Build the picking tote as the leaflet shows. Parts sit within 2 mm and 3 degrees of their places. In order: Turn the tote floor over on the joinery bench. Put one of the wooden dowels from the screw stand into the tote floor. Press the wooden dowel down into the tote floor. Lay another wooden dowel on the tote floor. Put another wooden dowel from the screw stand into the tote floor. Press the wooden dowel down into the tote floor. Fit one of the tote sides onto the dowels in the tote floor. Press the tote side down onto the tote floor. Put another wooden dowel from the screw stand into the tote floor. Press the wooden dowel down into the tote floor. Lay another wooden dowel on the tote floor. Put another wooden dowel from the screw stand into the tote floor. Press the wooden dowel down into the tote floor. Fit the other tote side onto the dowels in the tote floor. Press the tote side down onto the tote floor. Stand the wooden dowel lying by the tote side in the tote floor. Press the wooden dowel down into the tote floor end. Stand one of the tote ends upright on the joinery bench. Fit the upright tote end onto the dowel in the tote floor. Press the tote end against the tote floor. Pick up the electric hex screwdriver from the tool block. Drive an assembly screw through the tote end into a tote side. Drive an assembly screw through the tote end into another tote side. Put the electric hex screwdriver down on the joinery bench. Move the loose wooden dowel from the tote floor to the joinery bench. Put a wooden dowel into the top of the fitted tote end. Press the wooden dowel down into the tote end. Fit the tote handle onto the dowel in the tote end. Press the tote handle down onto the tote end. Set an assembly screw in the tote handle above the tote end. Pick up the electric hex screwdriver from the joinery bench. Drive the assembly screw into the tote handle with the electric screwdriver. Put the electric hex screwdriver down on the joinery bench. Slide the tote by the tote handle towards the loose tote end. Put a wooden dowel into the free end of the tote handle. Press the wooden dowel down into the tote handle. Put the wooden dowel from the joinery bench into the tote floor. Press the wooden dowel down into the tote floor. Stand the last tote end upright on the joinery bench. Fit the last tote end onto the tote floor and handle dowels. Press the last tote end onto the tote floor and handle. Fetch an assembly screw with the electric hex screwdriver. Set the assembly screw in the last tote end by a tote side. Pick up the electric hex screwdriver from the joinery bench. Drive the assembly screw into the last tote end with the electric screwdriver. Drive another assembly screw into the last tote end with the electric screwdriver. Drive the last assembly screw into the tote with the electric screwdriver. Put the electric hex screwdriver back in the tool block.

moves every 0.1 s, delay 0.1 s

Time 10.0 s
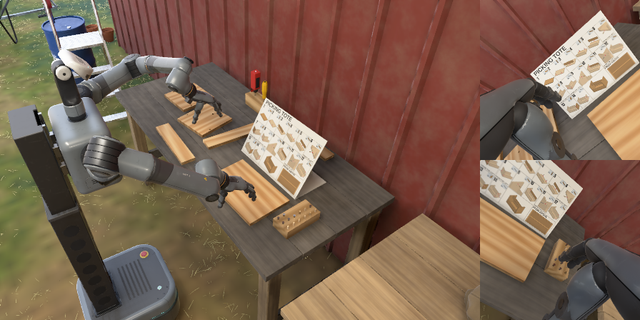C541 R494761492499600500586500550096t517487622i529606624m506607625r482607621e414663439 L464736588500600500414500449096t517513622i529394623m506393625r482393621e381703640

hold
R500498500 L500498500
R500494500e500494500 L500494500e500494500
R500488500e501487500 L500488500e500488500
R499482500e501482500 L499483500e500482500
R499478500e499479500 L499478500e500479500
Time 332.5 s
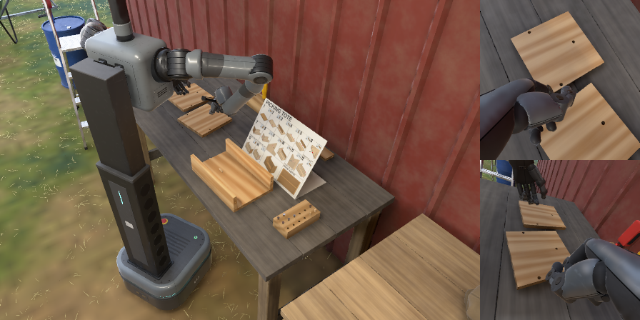C541 R465778651475597501502500600000t538563603i525542564m506540564r487537560e519674573 L425779710565568465535433434000t561416591i528407619m506425624r487447608e327684693

Lt497494494i501490493m500479488r496462485
Lt497500501i500501501m500502502r499491493
Lt498507509i499506506m500536519r502518511
Lt492513514i498517513m500586505r506564513
Lt483518515i498522515m500598461r508594479
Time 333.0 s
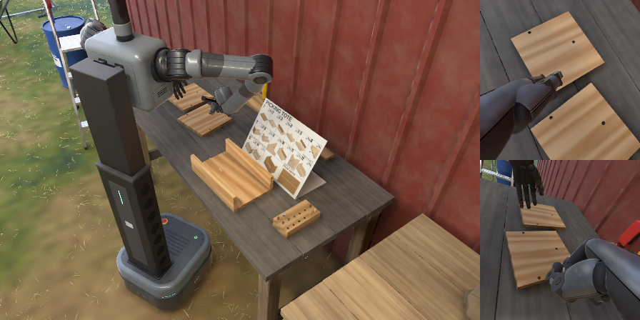C541 R465778651475597501502500600000t538563603i525542564m506540564r487537560e519674574 L425779710565568465535433434015t558403581i532367606m506376622r480375612e327684693

Lt480517511i498516510m500565443r506575448
Lt486510505i499508504r502533447
Lt494505502i499506503r500505473
Lt497503501m500500493
Lm500499495r500499495
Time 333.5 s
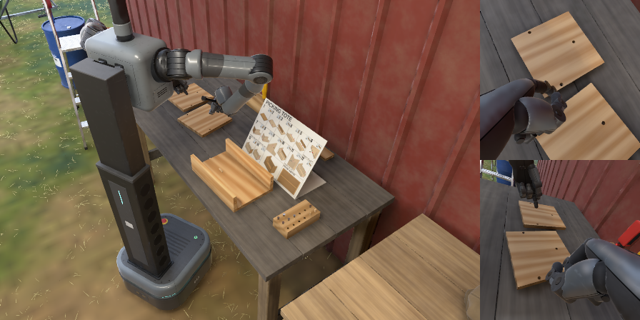C541 R465778651475597501502500600000t538563603i525542564m506540564r487537560e519674574 L425779710565568465535433434000t537421594i530387619m506461570r487463565e327684693

Rt503504498i500497508m500499503 Lt498501500r500499496
Rt514512495i500512540m500501525r500498512
Rt521524486i504557554m500534557r500515547
Rt517532478i509598524m500592547r495565558
Rt508528477i508583496m500609509r491601527
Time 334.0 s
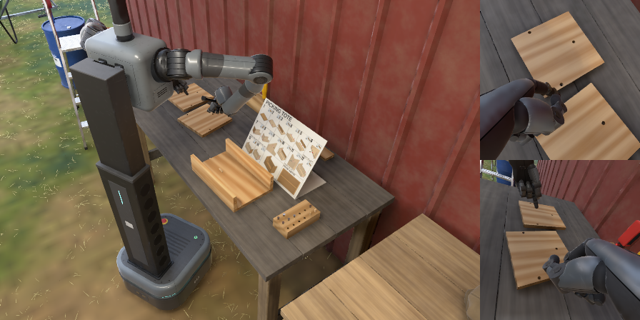C541 R465778651475597501502500600000t553574598i525554606m506542595r488535578e519674574 L425779710565568465535433434000t535422594i529390621m506460565r487462560e327684693

Rt495519484m500577480r492590490
Rt498506493i501510492m500521488r496538485
Rt497501500i500503497r499509493
Rt498494508i499493506m500461519r502482511
Rt492487514i498483514m500413502r506436513
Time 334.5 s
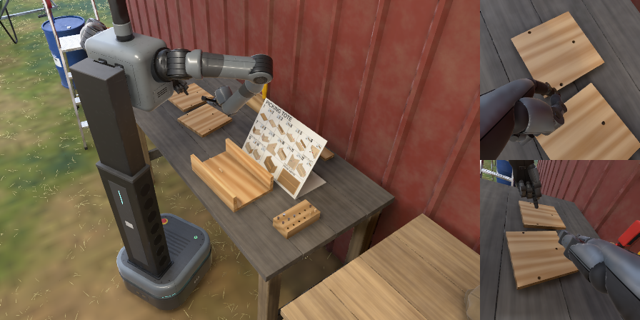C541 R465778651475597501502500600023t560601576i533638602m506644610r479636605e519674574 L425779710565568465535433434000t535422594i529390621m506460565r487462559e327684693

Rt484481516i498478515m500404459r508406479
Rt480483511i498484510m500438443r506424448
Rt485490506i499491505r502467447
Rt493494502i499493503r500495473
Rt497496502m500500493
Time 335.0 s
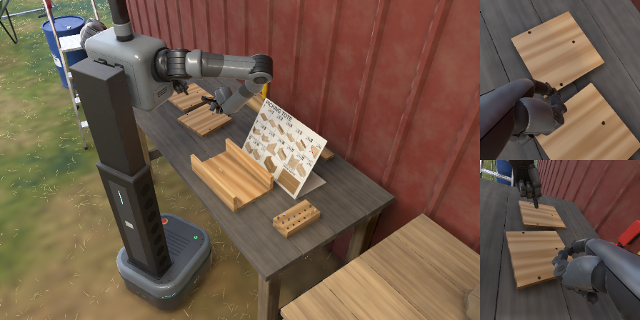C541 R465778651475597501502500600000t539581594i530615618m506540572r487536571e519674573 L425779710565568465535433434000t535422594i529390621m506460565r487462559e327684693

Rm500501495r500501495
Rt498499500e500505492
Re499512484
Re498514482
Re497515482
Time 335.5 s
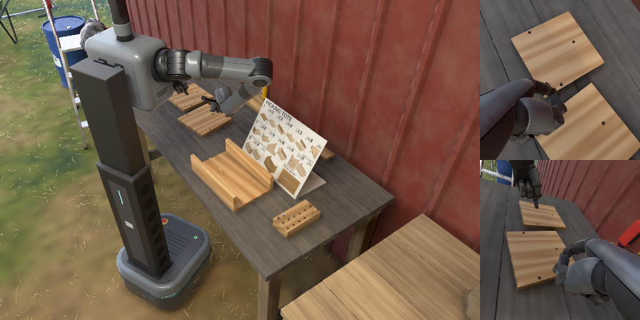C541 R465778651475597500501500600000t535577595i530610620m506540565r487538560e518676570 L425779710565568465535433434000t535422594i529390621m506460565r487462559e327684693

Re496517481
Re495518480
Re494518481
Re492520481
Re491520481
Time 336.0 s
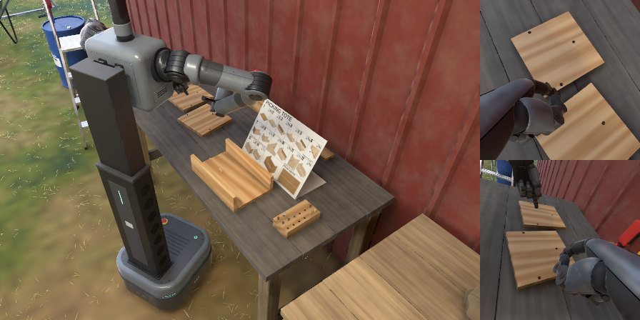C541 R465778651475597500502500600000t535577594i530610620m506540565r487538560e516685560 L425779710565568465535433434000t535422594i529390621m506460565r487462559e327684693

Re490520482
Re488522482
Re486524481
R500500500e483526481
Re480528481
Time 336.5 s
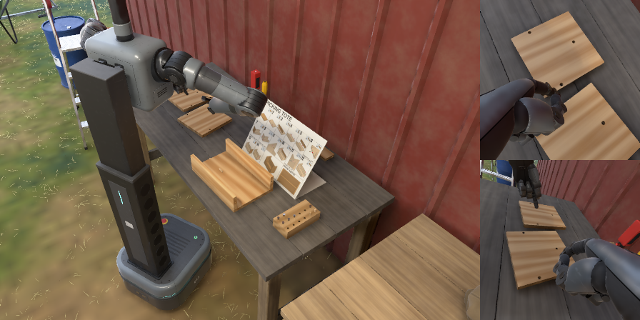C541 R465778651475597500502500600000t535577594i530610620m506540565r487538560e510697550 L425779710565568465535433434000t535422594i529390621m506460565r487462559e327684693

Re482523485
hold
R500500500
hold
hold
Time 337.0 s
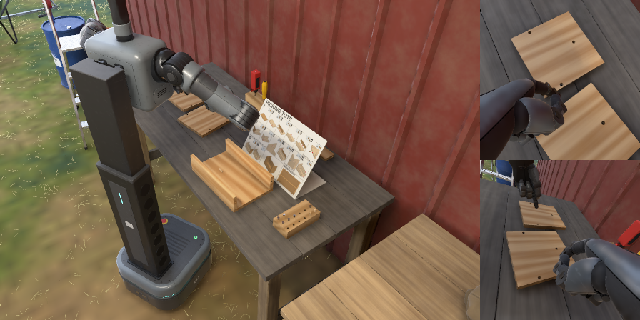C541 R465778651475597501502500600000t535577594i530610620m506540565r487538560e504705544 L425778710565568465535433434000t535422594i529390621m506460565r487462559e327684693

R499495502499507504500 L489517492497502497500
R497490504497514507500 L479534484493503493500
R496489504497516509500 L474540482492503491500
R495489505497517509500 L475537484493503492500
R496489504497517509500 L484523490496502495500
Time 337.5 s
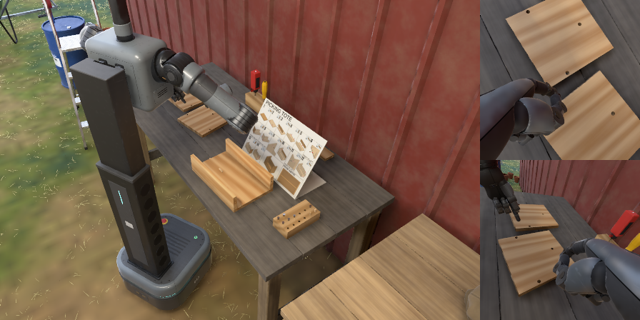C541 R464775652466594502518504598000t535577594i530610620m506540565r487538560e501708543 L419790705569559458526425439000t535422594i529390621m506460565r487462559e323689690

R497489504497516509500
R498490504498516509500
R497490504498516509500
R496491504497516509500 L500500500
R495492504497517509500
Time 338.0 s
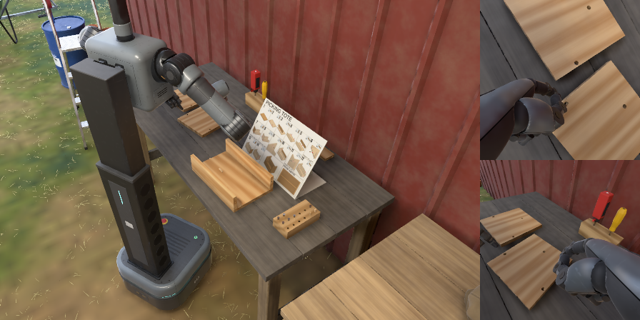C541 R461769655452587510546515588000t535577594i530610620m506540565r487538560e495715540 L415795702570554454522422441000t535422594i529390621m506460565r487462559e321691689

R495494504497517509500
R496497504497516509500
R497499504497516508500
R496501504497516508500
R495503504497516509500
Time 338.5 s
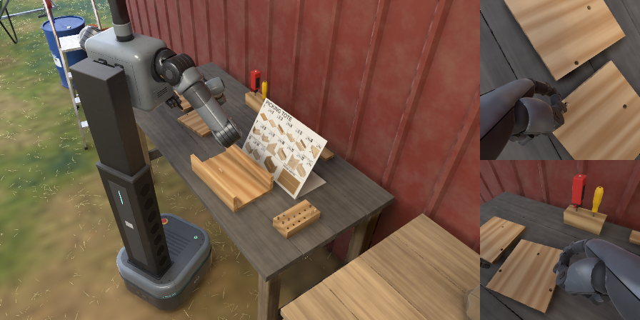C541 R459766657443579522567529568000t535577594i530610620m506540565r487538560e486723540 L415795702570554454522422441000t535422594i529390621m506460565r487462559e321691689

R495506504497516509500
R495508504498516509500
R496510503498516509500
R496512503497517509500e479511503
R495514504497517509500e479510504
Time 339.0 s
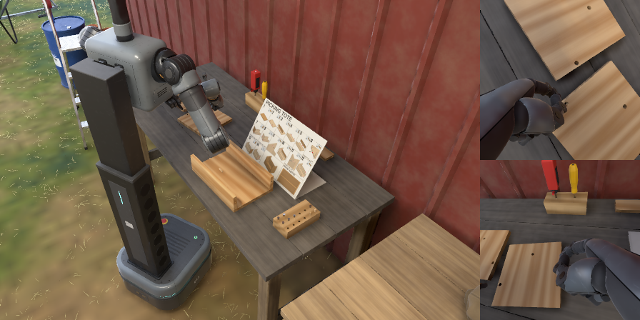C541 R456769660439570536578545544000t535577594i530610620m506540565r487538560e475730541 L415796702570554454522422441000t535422594i529390621m506460565r487462559e321691689

R495516504497516509500
R495519503497516509500
R495521503497516509500
R494522503497516508500
R495522504497517508500
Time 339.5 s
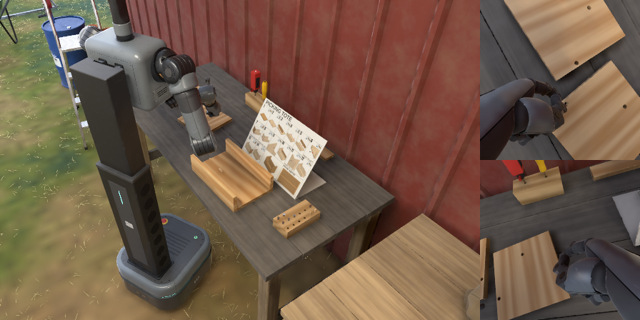C541 R454778663441562551578561516000t535577594i530610620m506540565r487538560e462736543 L415796702570554454522422441000t535422594i529390621m506460565r487462559e321691689

R495522504497517509500
R495522504497517509500
R494522504497516509500e480505508
R494522504497516509500e486503508
R495520503498515508500e496502507
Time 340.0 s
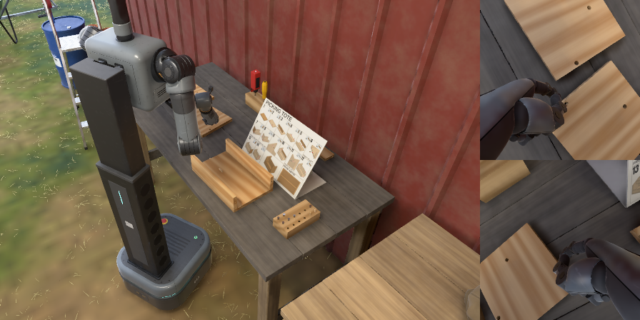C541 R451790665449557565567573488000t535577594i530610620m506540565r487538560e449739548 L415796702570554454522422441000t535422594i529390621m506460565r487462559e321691689

R497512502499510505500e501501504
L500500499
hold
hold
R500508501 L501508501e506502502
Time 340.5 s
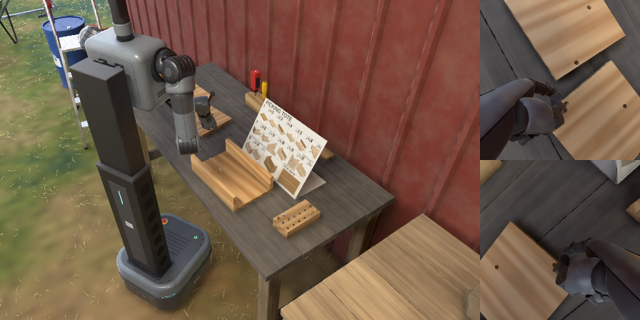C541 R450796667455554571558578477000t535577594i530610620m506540565r487538560e448740549 L415795702570554454522422441000t535422594i529390621m506460565r487462559e321691688

R500516502 L502516501
R500518502 L503518501499501499500
R500516502 L503516500
R499514502 L502514499
R498511501 L501511498
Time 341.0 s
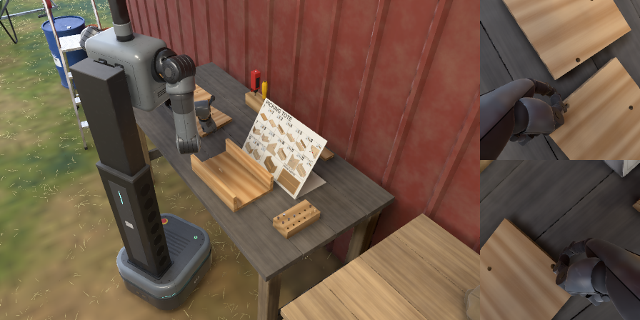C541 R449803667455554571558578477000t535577594i530610620m506540565r487538560e447740551 L416802702571553453521421442000t535422594i529390621m506460565r487462559e325695689

R499507500 L500506499
Ri500499501 Li500498499
hold
Li500497499
R499501501i500503499
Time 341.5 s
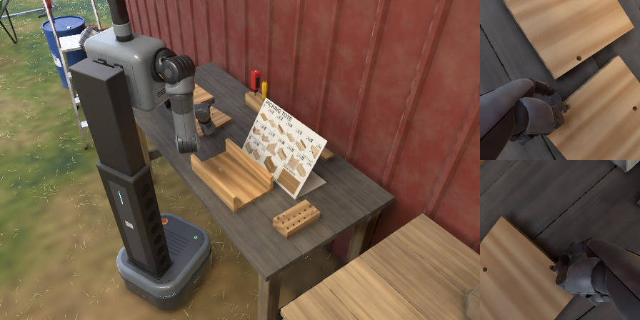C541 R449805668456555571559578477000t535577594i529608621m506540565r487538560e447740552 L416805702571554454521422441000t535422594i529392621m506460565r487462559e326697688

R498499502 L502500497
R496498504i500504499 L503499495i500496498
R494498506e505500504 L506499493i500496498
R493499507e508500506 L508499492
R493500507 L508500491
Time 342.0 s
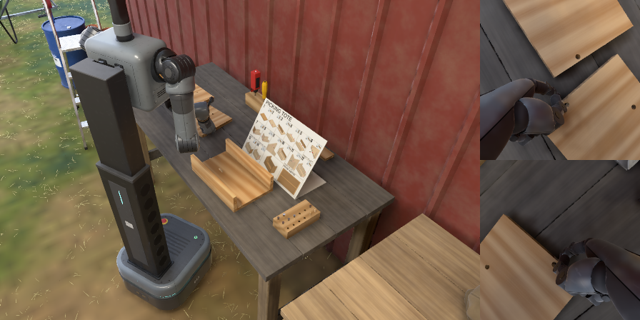C541 R448805669455555571559578477000t535577594i530611620m506540565r487538560e447741553 L417805701571554454521422441000t535422594i530389620m506460565r487462559e326698688

R494500507 L507500491
R494500505
R496501504 L503502496i500501501
hold
R499501502i500495502 L503502496i500504502
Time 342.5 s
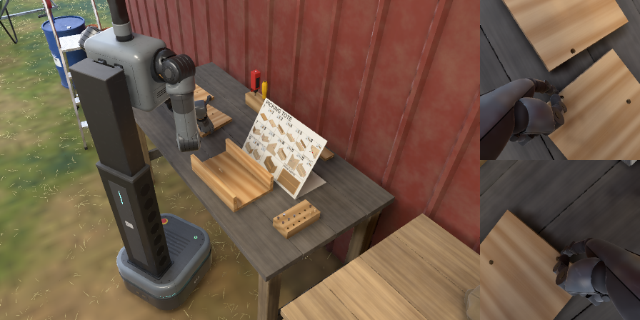C541 R446804671456555571559577476000t535577594i530616619m506540565r487538560e447741556 L420804698570555455522423441000t535422594i530384618m506460565r487462559e326699687

R502501497 L506502492i499505502
R505501492i499494502 L509502486i499506503
R508500486i499493503 L513501480i499507503
R510500483i499492502 L515501476
R510500484i499492503 L514501476i499509504
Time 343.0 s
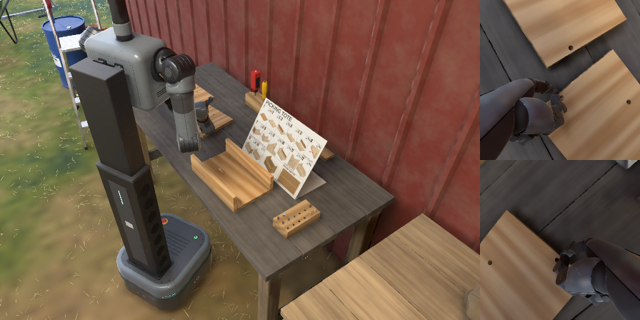C541 R448805668456555571559577477000t535577594i530613619m506540565r487538560e448740552 L422804695570555455522423440000t535422594i530383618m506460565r487462559e325702685

R508500487i499492503e507497488 L512501480i499510504
R505499491i499492503 L506501490
R504499495i499492503 L500501497i499511504
R502499498i499492502 L499501500i499512504
Li499511504
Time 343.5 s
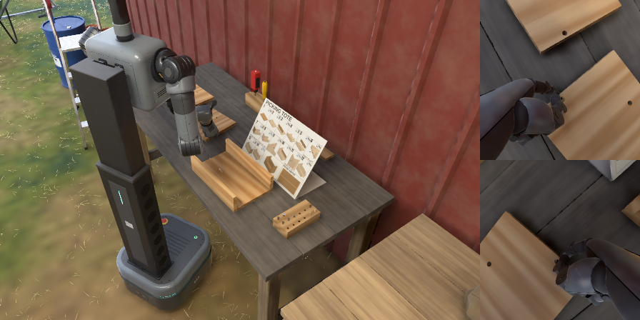C541 R453805661456555571558578476000t535577594i530610621m506540565r487538560e451739546 L425804690570555455522423441000t535422594i530387619m506460565r487462559e326705684

Li499510503
Ri499494502 Li499509503
Li499508503
R499499501 L502498498
R501499499i499494502 L500498500i499506502
R503498497 L498498502
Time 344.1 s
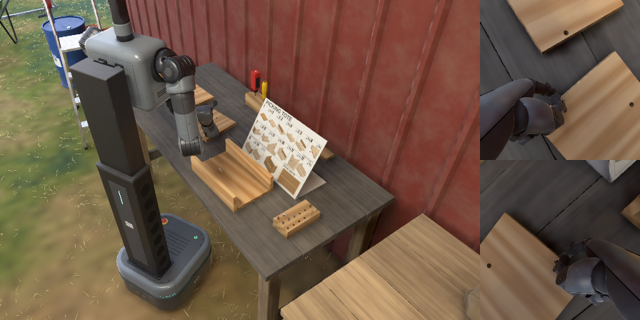C541 R453805660456555571558578476000t535577594i529609621m506540565r487538560e451739545 L424805690570554454522422441000t535422594i529392622m506460565r487462559e326704684

R504498495 L497498504
R505499494i500497501 L495498505
R506499494i500502500 L494499506e499493503
R506497494i501506499 L494498506i501494498e499492504
R504489496i501506498 L496489505i501493498e495489504
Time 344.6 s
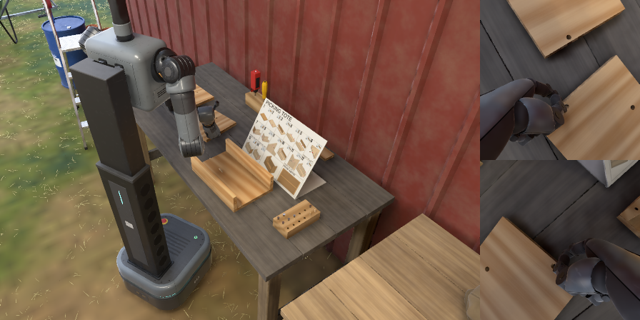C541 R455804658455554571558578477000t535577594i529604622m506540565r487538560e452737543 L422804692571553453521422442000t535422594i529398623m506460565r487462559e325702685

R503480497 L497479503i501494498e491485504
R502475497 L497475503e491482505
R502476497 L498476502i500499499e492483504
R502485498 L499485501e495489502
R501495500 Le499496501
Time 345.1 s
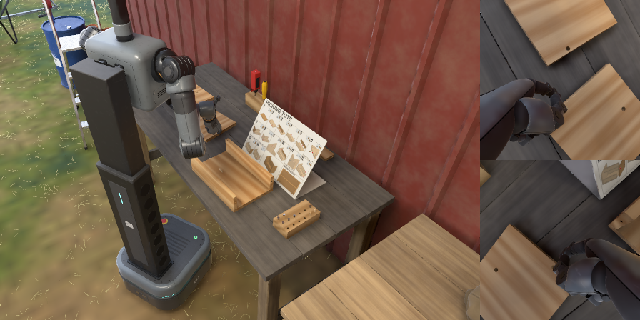C541 R457794656455554571558578477000t535577594i530610621m506540565r487538560e453736539 L420794694571554454521422441000t535422594i529391621m506460565r487462559e321694687

hold
hold
R515500517497500503500 L516500515497500503500
R531500533494499506500e529508542 L532500529495499506500
R539501541493499507500e534506551 L542500536494499508500
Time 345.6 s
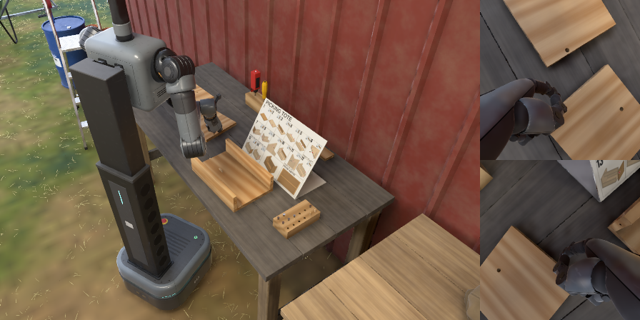C541 R459793658454555570557578476000t535577594i530610620m506540565r487538560e455737542 L422793696570554453522421443000t535422594i529390620m506460565r487462559e324693689

R540502541492499507500e530502552 L542502536493499509500
R537501540493500507500e527497554 L541501534493500509500
R533499535494500506500 L536500530494500508500
R520498521496500504500 L521499517496499504500
hold
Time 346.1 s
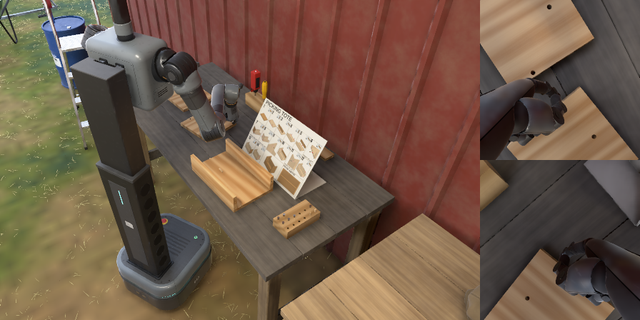C541 R479794680446557562547582466000t535577594i530610620m506540565r487538560e471737571 L444794715562557446534418453000t535422594i529390620m506460565r487462559e355694694

hold
hold
hold
hold
R501501500 L501501501
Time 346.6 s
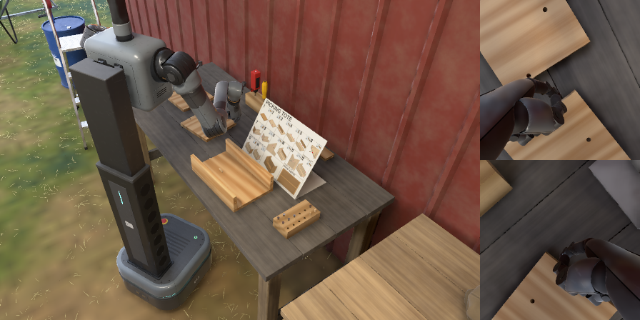C541 R480793682445557561546582465000t535577594i530610620m506540565r487538560e472736573 L445793716562557446535418455000t535422594i529390620m506460565r487462559e358695694

R501501500
L500500500
hold
hold
hold
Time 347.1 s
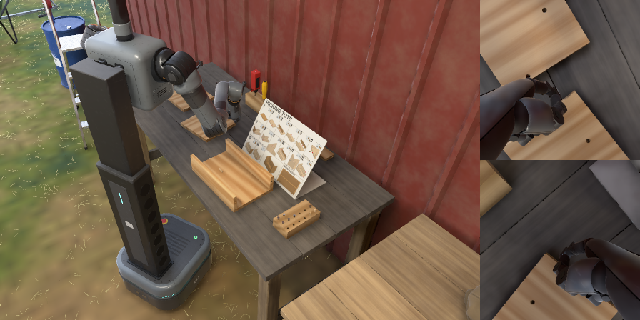C541 R481794682445557561546582465000t535577594i530610620m506540565r487538560e472736574 L445794717562557446536418455000t535422594i529390620m506460565r487462559e358695693

R500509501 L501508501
R499517502 L502516502
R499519503 L503519501500500499500
R499518502 L503516501
R499516502 L502515500
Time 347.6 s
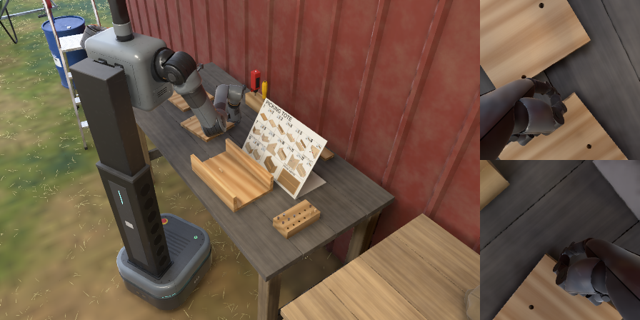C541 R481801683445557561546582465000t535577594i530610620m506540565r487538560e471737576 L446800717563556446535418455000t535422594i529390620m506460565r487462559e362700690

R498512502 L502512499
R499507500 L501507499
hold
hold
Ri500503499 Li500499500
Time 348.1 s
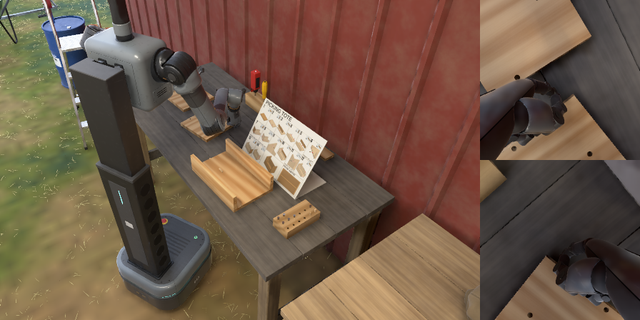C541 R480804683446557561546581465000t535577594i529608621m506540565r487538560e470737577 L447804717563556446535418454000t535422594i529391621m506460565r487462559e365703688

R499502500 L500501499i500499500
R497500501i500504499 L501500498
R496498503 L503499496i500497499
R494498506i500504499 L506499494
R491499508i500502499 L508499492
